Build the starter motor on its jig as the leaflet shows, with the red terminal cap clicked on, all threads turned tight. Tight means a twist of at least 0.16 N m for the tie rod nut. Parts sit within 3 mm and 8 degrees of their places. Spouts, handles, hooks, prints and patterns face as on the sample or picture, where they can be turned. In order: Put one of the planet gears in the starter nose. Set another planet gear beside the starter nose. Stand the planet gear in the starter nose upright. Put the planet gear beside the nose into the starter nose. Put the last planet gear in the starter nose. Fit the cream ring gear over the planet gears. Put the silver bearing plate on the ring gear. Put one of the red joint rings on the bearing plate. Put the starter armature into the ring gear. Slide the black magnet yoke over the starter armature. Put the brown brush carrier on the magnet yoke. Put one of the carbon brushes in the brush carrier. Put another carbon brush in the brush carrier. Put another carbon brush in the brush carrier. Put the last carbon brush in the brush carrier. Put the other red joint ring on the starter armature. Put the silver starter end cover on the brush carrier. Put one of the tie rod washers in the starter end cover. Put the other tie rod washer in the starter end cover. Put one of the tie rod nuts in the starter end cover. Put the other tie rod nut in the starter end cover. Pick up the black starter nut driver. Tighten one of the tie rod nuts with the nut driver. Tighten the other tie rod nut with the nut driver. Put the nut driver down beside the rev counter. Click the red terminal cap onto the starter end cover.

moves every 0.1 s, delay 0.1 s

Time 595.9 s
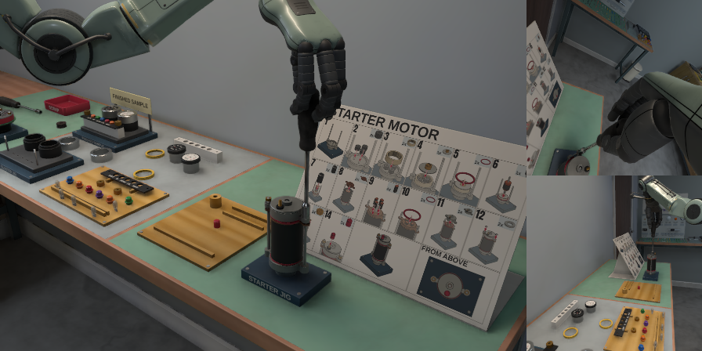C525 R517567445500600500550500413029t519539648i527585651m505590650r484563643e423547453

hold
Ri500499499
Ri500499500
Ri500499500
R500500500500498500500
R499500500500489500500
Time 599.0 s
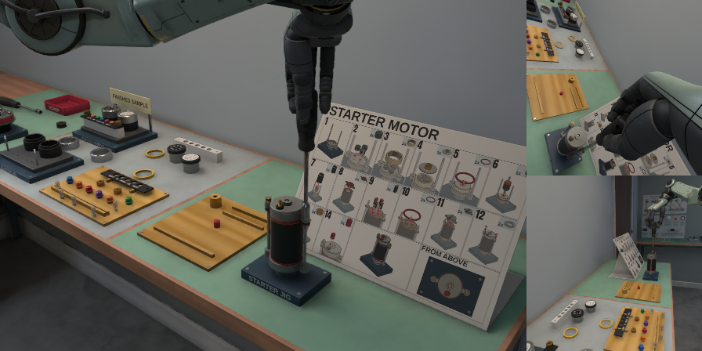C525 R513567439500600500500500600026t518541649i527583650m505590650r484563643e436529422

Rt501508499i500497500m500496500
Rt500508499i500497500m500496500
Rt500509498
Rt501512497i500497500m500495500
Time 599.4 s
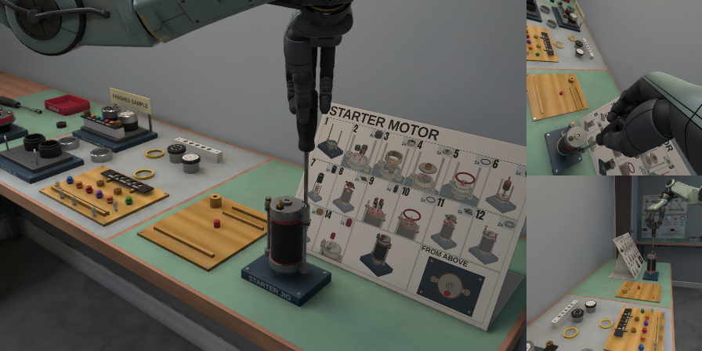C525 R513567439500600500500500600022t518544649i528581651m505588650r484563643e436529422

Ri500496500m500494499
Rm500493498
hold
hold
R499500501500510500500
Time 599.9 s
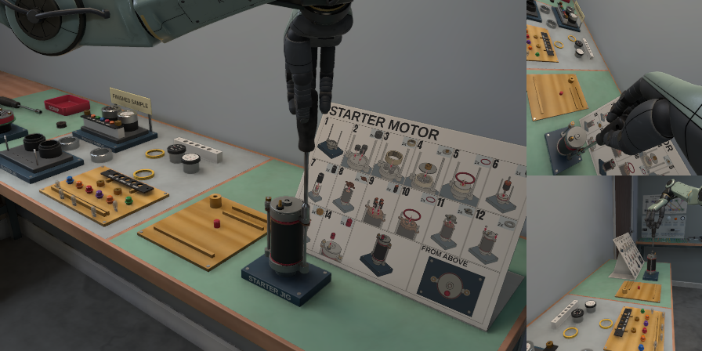C525 R513567439500600500500500600020t518546649i528581652m505589651r484563643e436529422

R499500503500522500500
R498501504500530500500
R498501504500534500500
R498501505500537500500
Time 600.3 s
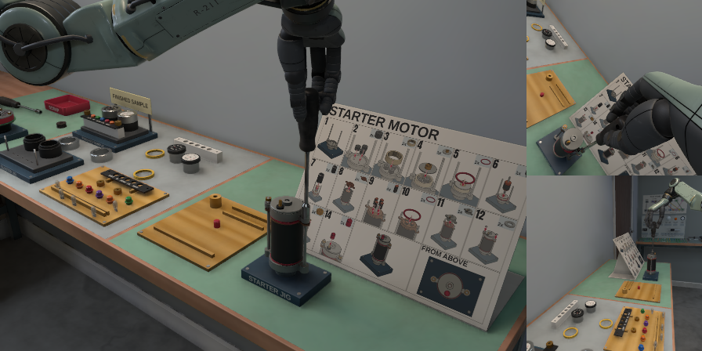C525 R512567440499600500540500592020t518546649i528581652m505588651r484563643e427542424

R500501506500540500500
R501501506500542500500
R501501505499542500500
R502501505499542500500
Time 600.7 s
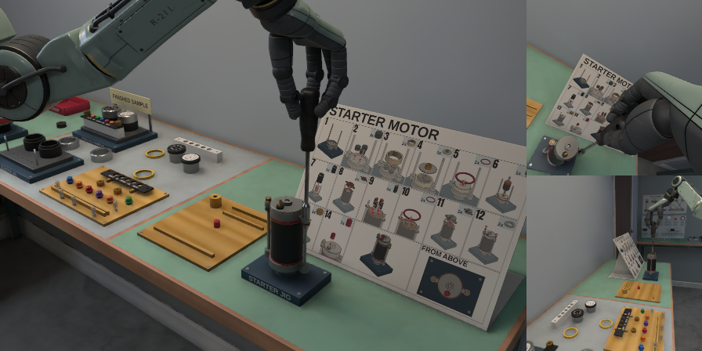C525 R512567443499600501586500550020t518546649i528581652m505588651r484563643e416554430

R503501505499542500500
R504501504499541500500
R504501504499541500500
R505500503499542500500
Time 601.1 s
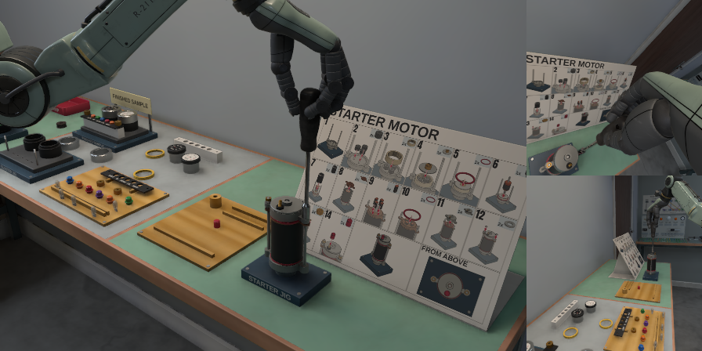C525 R514567444500600501600500497020t518546649i528581652m505588651r484563643e413558437

R505500502499542500500
R506501501499543500500
R506501501499543501500
R505500500499537501500
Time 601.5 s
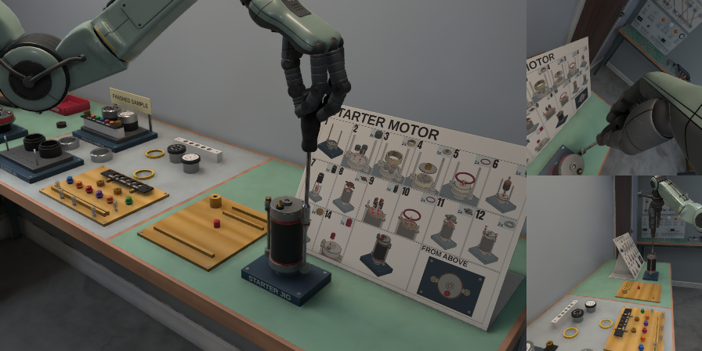C525 R516567445501600501573501432020t518546649i528581652m505588651r484563643e418553449

R504500499499529501500
R502500499499518501500
R500500500499507500500
hold
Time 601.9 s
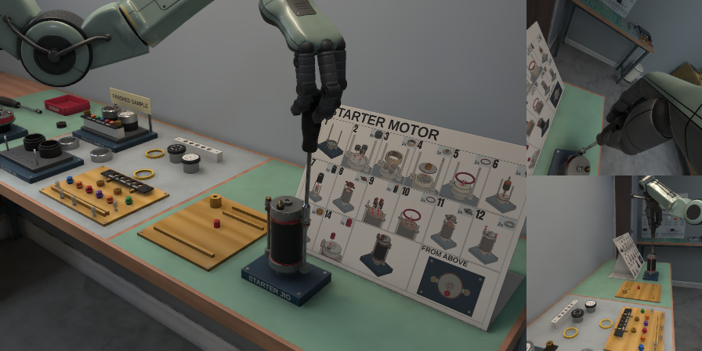C525 R518567444500600500550500413020t518546649i528581652m505588651r484563643e422547453

hold
hold
Rt499491501i499503500m501502499
Rt500493500m501503499
Rt500493500i498503500m501503499
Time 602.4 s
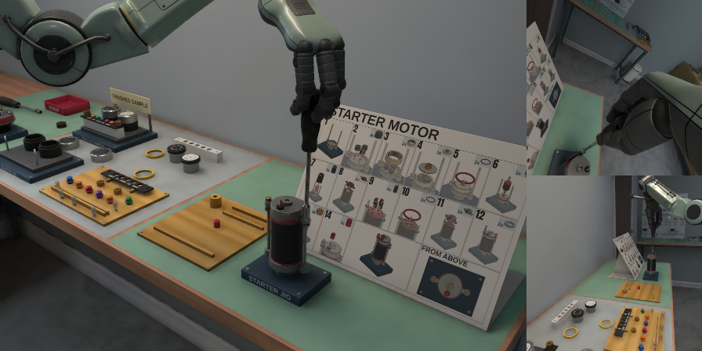C525 R517567445501600500550500413022t518544649i528581652m505589650r484563643e422547453

Rt500493500i500503500m500501500
Rt500498500m500499500
Rt500502499i501501499
Rt500504499i500499499
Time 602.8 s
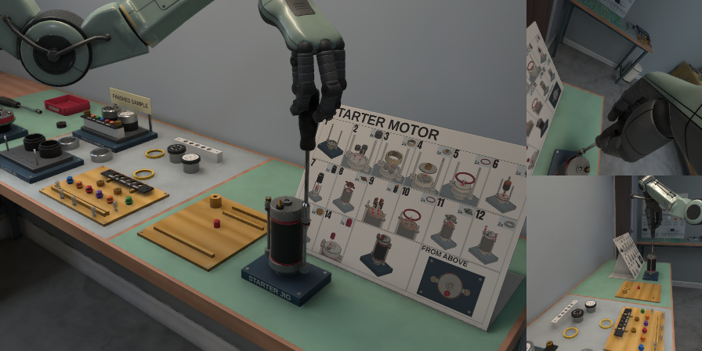C525 R517567445501600500550500413034t517536650i527585652m506591650r484563643e422547453

Rt500504499i500498499
Ri500497499
hold
hold
R499500501500490500500
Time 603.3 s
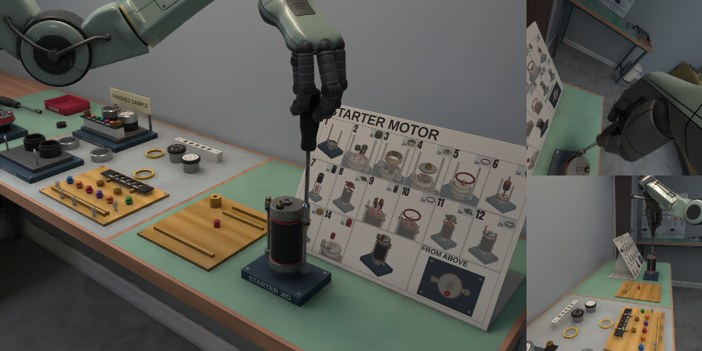C525 R517567445500600500550500413027t518540648i527582650m506590650r484563643e422547453

R497500501500478500500
R495500500500468500500
R495499499500461500500
R495500498501458500500
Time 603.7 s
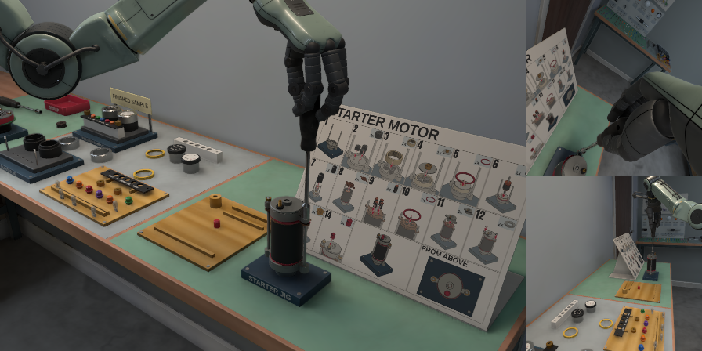C525 R516567445500600500573500432027t518540648i527582650m506590650r484563643e418553450

R495500498501457500500
R495500498501458500500
R495500497501459500500
R496500496501459500500
